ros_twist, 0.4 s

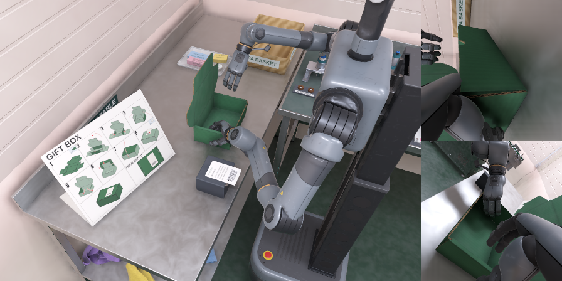R 474 -239 143, 17 -1 -99, 4 100 0, 50, tips 17 14 124, 27 80 125, 6 80 125, -16 80 121. L 479 11 37, 71 10 -69, -14 99 0, 22, tips 16 -27 123, 25 -65 124, 6 -66 124, -14 -66 121. Base. Camera 126 924 1099, 25 -63 -74, -93 -37 0

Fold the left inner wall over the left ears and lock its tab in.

right_twist: {linear: {x: 0.000, y: 0.000, z: 0.000}, angular: {x: 0.00, y: 0.00, z: 0.00}}
right_gripper: {position: 0.050}
right_thumb: {thumb_x: 0.000, thumb_y: 0.000, thumb_z: 0.000}
right_index: {index_x: 0.000, index_y: 0.000, index_z: 0.000}
right_middle: {middle_x: 0.000, middle_y: 0.000, middle_z: 0.000}
right_ring: {ring_x: 0.000, ring_y: 0.000, ring_z: 0.000}
left_twist: {linear: {x: 0.059, y: 0.002, z: 0.004}, angular: {x: 0.02, y: -0.07, z: -0.29}}
left_gripper: {position: 0.020}
left_thumb: {thumb_x: 0.000, thumb_y: 0.000, thumb_z: 0.000}
left_index: {index_x: 0.000, index_y: 0.003, index_z: 0.000}
left_middle: {middle_x: 0.000, middle_y: 0.000, middle_z: 0.000}
left_ring: {ring_x: 0.000, ring_y: 0.000, ring_z: 0.000}
cmd_vel: {linear: {x: 0.000, y: 0.000}, angular: {z: 0.000}}
